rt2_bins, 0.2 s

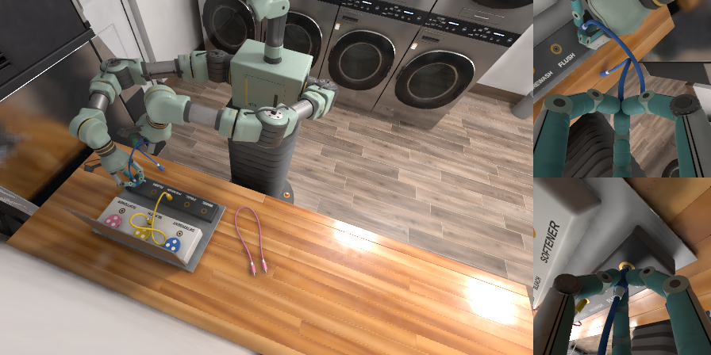R 542 -348 64, 12 34 -93, -98 -13 -17, 8, tips 0 -10 144, 9 8 144, -13 6 145. L 445 -281 226, -5 -49 -87, -9 -86 50, 3, tips 0 8 133, 9 -6 134, -9 -5 134. Base. Camera 832 208 866, -52 -11 -85, -32 94 8

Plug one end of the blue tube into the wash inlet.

0 128 128 122 128 128 128 179 128 128 129 127 128 127 128 128 128 128 128 128 128 128 128 255 128 128 128 128 128 128 128 128 128 128 128 128
